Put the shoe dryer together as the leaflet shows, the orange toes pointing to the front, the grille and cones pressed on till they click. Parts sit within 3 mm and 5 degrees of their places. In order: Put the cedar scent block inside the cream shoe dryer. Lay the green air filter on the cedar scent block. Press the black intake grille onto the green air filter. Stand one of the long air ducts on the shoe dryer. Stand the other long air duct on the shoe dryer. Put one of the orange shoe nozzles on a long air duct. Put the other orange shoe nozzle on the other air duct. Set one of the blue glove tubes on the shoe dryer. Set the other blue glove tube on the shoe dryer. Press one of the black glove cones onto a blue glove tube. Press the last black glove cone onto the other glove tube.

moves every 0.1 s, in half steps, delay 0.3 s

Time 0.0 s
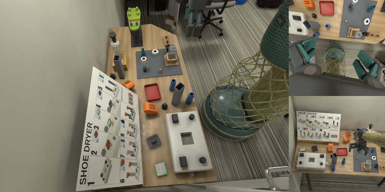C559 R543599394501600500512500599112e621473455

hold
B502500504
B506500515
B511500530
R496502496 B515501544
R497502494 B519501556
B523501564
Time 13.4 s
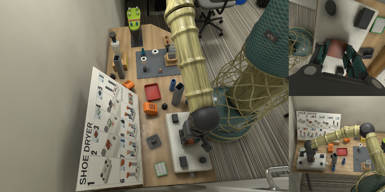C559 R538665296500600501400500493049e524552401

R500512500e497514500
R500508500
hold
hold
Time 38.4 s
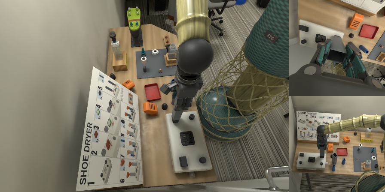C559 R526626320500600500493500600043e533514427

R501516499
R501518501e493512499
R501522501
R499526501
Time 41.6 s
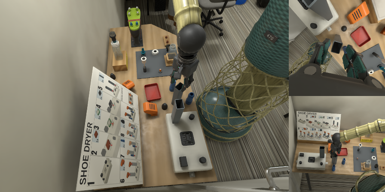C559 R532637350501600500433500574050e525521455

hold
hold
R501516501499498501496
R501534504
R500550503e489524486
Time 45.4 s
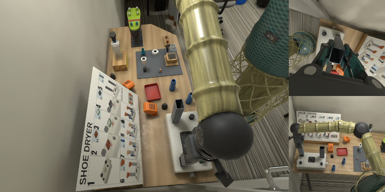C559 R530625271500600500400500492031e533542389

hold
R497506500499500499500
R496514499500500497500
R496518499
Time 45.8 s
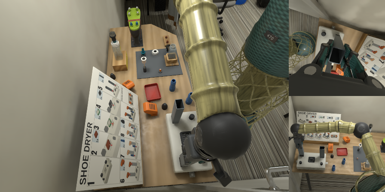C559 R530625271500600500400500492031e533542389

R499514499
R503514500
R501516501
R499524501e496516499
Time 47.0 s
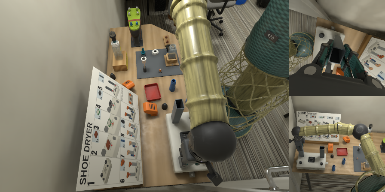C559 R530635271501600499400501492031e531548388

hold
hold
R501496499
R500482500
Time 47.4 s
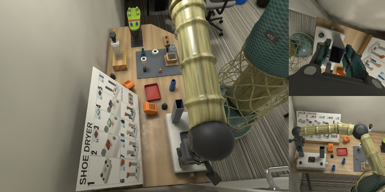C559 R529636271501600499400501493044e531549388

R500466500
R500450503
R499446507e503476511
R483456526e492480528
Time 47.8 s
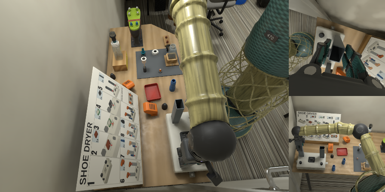C559 R529631271501600499400501492044e532546389

R468474550501500499504e480484548
R452488574501498499500e471488569
R447500588500494500509e465494584
R444504594500490500500e465496589
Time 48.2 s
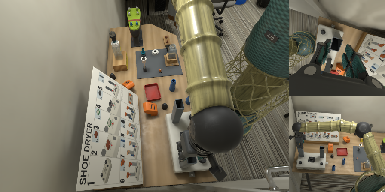C559 R526623277501600499400501492045e530541395

R444506594501486501505e468500589
R441506594501484501500e472502585
R441508594503484500505e476504586
R444506594501484499500e479506584
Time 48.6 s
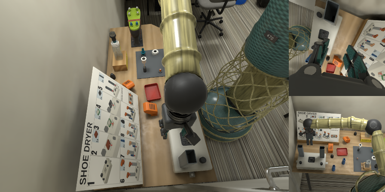C559 R514623297501600499401500485059e523540414

R444506594500482500504e482506586
R442508592501484501500e485510584
R441510594501484501500e488512581
R441510594501482501500e492510582
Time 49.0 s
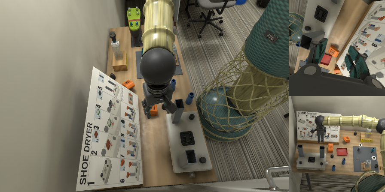C559 R501625317501600499404500472068e518541434

R444510594503482500500e495514579
R444512594501484499500e496516578
R442516592500484500500e498518576
R444522591501484501500e500520574
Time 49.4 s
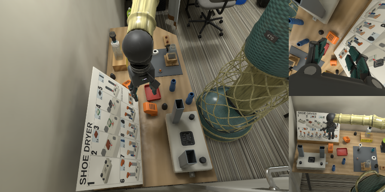C559 R488627338500600500408500460068e516544452

R444528591501482501500e502524569
R445538587501484501500e502528564
R449548582501486501500e500534557
R459566569500488500500
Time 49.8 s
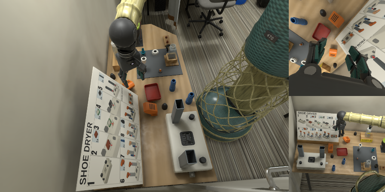C559 R476632358500600500414500448068e516549469

R466582554500492500500
R478588534501496501500e494544514
R489582517501498501500
R496558507
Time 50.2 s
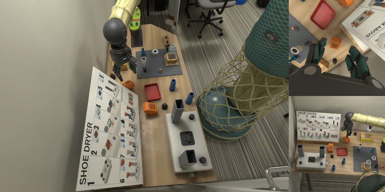C559 R466646374501600499419500441068e516557479

R501532501
R503514500
R501506499
hold
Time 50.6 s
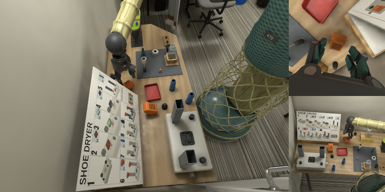C559 R464660376500600500420500440068e514563479

hold
hold
hold
hold
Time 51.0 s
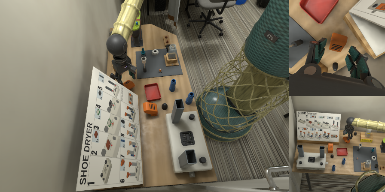C559 R464661376500600500420500440068e514564479

hold
R501498499
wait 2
R501500499
hold
R501508499500500500496
R503524500
R501542501e496522496
R500552500e494532494
R501548499
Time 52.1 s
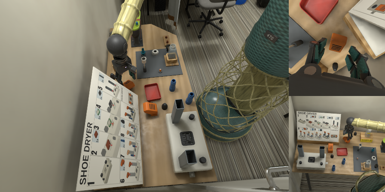C559 R465663376500600500420500440064e514564478

R501532499
R500514500499500501474
R500506500
hold
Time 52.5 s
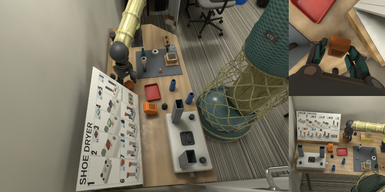C559 R465672376500600500420500440064e513570477

hold
hold
hold
hold
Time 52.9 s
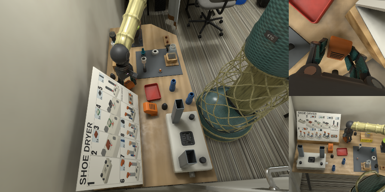C559 R465673376500600499420500440063e513570477

R501500499
hold
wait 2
R500484500
R501464499
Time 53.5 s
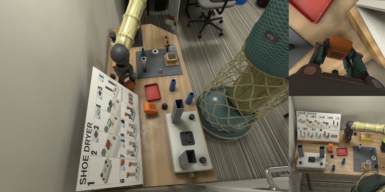C559 R465673376500600499420500440049e513570477

R508434491e504470504
R517412483501498501500e506462503
R530406470503494500500e507454496
R541412456501490501500e504454482
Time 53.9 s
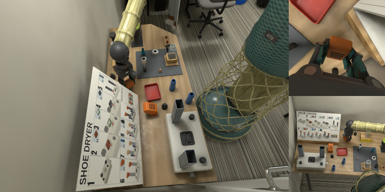C559 R465666376500600499420499440049e514566478

R549422445501484501500e504456476
R555430439500478503500e503460469
R559438432501474504500e501466462
R559446429501470504500e501468456
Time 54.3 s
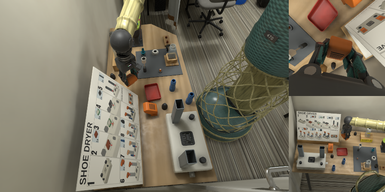C559 R475645365498600500426499433049e515556475

R559452426500468506500e501470450
R559456423500468506500e501476450
R560458422500470506500e503476446
R562460421499470507500e504474442
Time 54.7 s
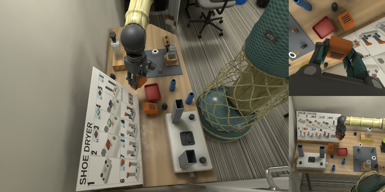C559 R486635352494600500441497419049e515549466

R560464419499470507500e504478442
R560464419497468506500e505480438
R559466418499468504500e508480438
R559468418497468506500e508486435
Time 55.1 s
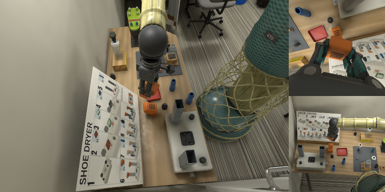C559 R499626335489599498462494408049e516543453

R558468416497470506500e510488436
R556470415496470504500e511488435
R555470413496470504500e514488432
R555472413496474504500e515492431
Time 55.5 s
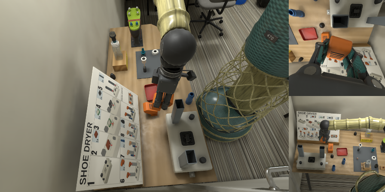C559 R513618314486599493488491401049e518540438

R555472411497480503500e518494425
R553474409497486503500e522494421
R552478411e526496416
R549484413499498501500e529498416
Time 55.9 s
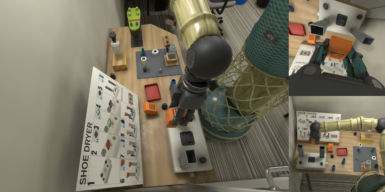C559 R525612295486598489506489401049e522538422

R538494425e527502428
R528506440e521506445
R517514466
R506516489
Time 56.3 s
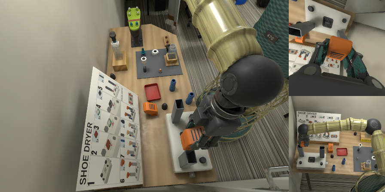C559 R534609279485598488508489401049e528537404

R500512500
hold
hold
R501500499
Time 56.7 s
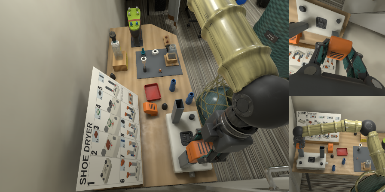C559 R536613274485598487508488401049e529539399

hold
hold
hold
hold
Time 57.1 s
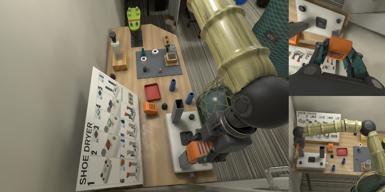C559 R536613274485598487508489401049e529539399

hold
R499500501
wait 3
R501508504496498504500
R504516507493498507500
R503516506
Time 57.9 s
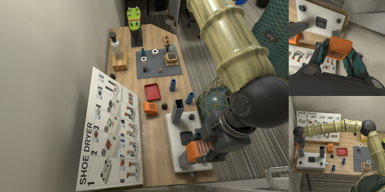C559 R536613274485598487508488401049e529539399

R501512501
R496508496
R491504492501500499500e497514494
R489500489507500490500
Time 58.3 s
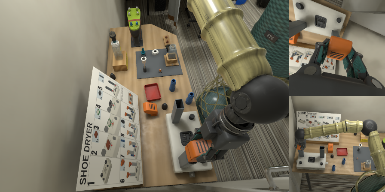C559 R536616275482597484509486401049e528539401

R489502489517500480500
R487506487521500476500
R489508489520500477500
R494516497513500487500
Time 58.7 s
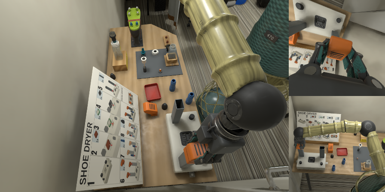C559 R534617273490599490508491401049e529543397

R500524503e499520490
R501536504
R499544501
R497544500507500499500
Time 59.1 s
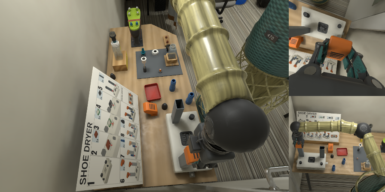C559 R533617272501600498508498400049e529548393

hold
hold
R497530503
R497526503
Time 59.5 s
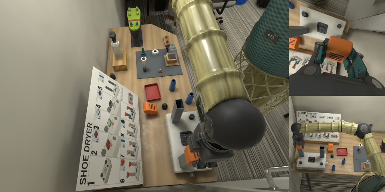C559 R533619272501600497508496400051e529549393

R499508501508502500500
R500490500508504500500
R506482503503504506500
R511478508493502513500e497476520
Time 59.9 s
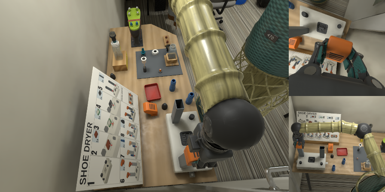C559 R533618272502600499507499400051e529548393

R511484511487500516500e492478531
R507494510486498514500e493478530
R504498504489498511500
R506494503492500509500
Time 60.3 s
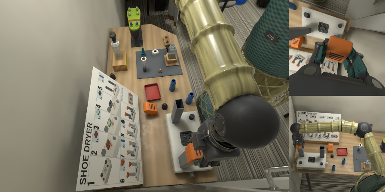C559 R535615274494600495506495400051e529544395

hold
R501498501499500501500
hold
hold
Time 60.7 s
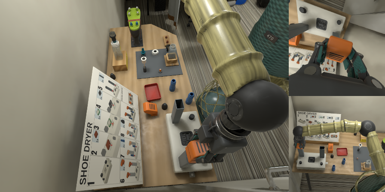C559 R536614274487599489507489401051e529540399

hold
R503508500497502503500
R503518500494504506500
R503518500496502504500
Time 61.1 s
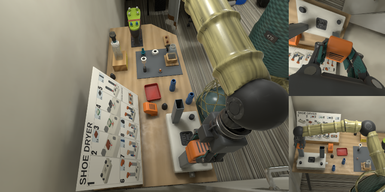C559 R536614274487599488507489401051e529540399

R500512500
R494506494
R490504490501500499500
R490502490508500491500
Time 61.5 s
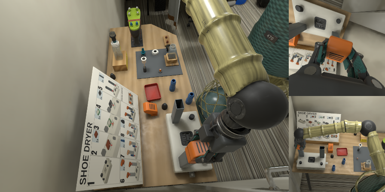C559 R536618274484598486506487401051e529540400

R490504490515500482500e501536467
R489504489521500476500
R489508492520500477500
R497510497511500486500
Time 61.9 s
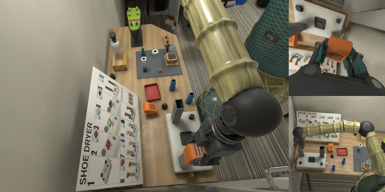C559 R533619272494600494505495400051e529544395

R503514503
R503522503
R501526501
R500518500
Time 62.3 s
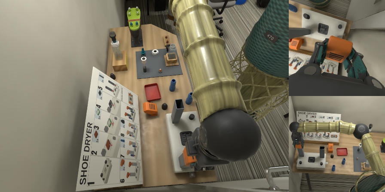C559 R533621271503600502506501400051e530550390

hold
hold
R497506500500500500513
hold
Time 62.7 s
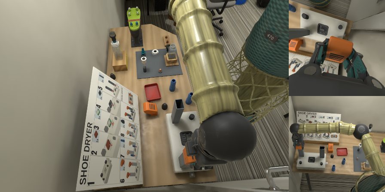C559 R533623272503600502505501400049e530551390

R500504500
hold
R500488500
R499474499e501492501
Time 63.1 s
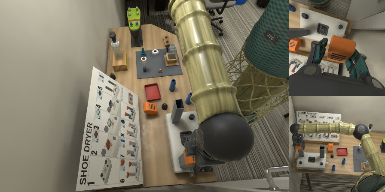C559 R533625271503600502505502400062e530551390

R499454499e504484501
R500436500e508470503
R499432507e506468508
R490448521e496476521
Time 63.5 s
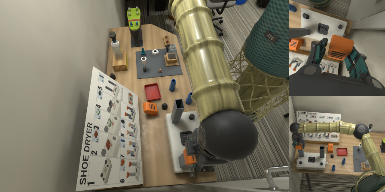C559 R532619271503600502505502400062e530549390

R473474544e483484543
R461496571500500500500e469492568
R454512589500500500503e462498586
R452522594499500501500e462504592
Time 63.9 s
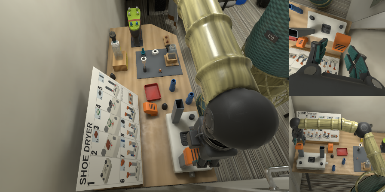C559 R530608276503600502505501400062e529543396

R454532589e466510588
R454538589e469514585
R455542588501498501500e474518584
R457546586e476522581
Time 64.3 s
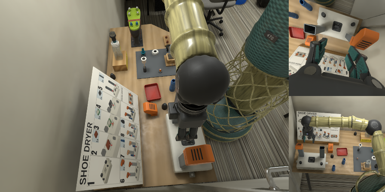C559 R520613296502600500505500400065e521544415

R458554582500498500503e479524578
R459558578e483522574
R462566575501500501500e485532567
R465572569500500503500e486538562
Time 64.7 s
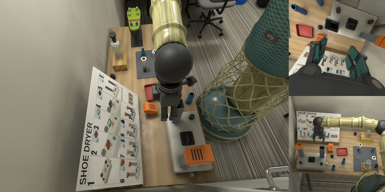C559 R510623315501600500507500400066e516548434

R468580561e489538554
R473590552e490540541
R483590537500498500500e490546524
R489586520e492546511
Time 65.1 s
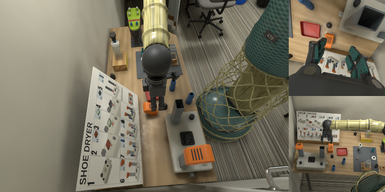C559 R501642332500600500507500400068e513556448

R494570511e494536503
R499544504
R500520500
R501508499
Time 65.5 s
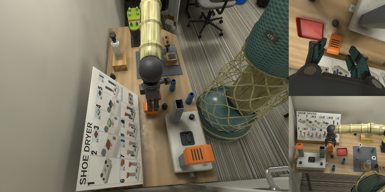C559 R499658336501600500508500400068e511565451

hold
hold
hold
hold
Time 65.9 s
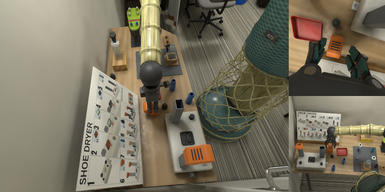C559 R499661336500600500508500400068e511567451

R497516503500500500496
R494534506
R496548504500498500500e497526497
R499552501e497530494
R500540500e497526494
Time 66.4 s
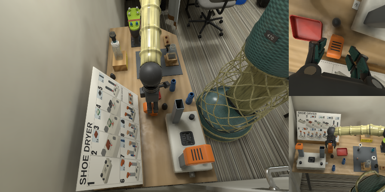C559 R498664337500600500508500400064e511568450

R500522500500500500474
R500510500
hold
hold
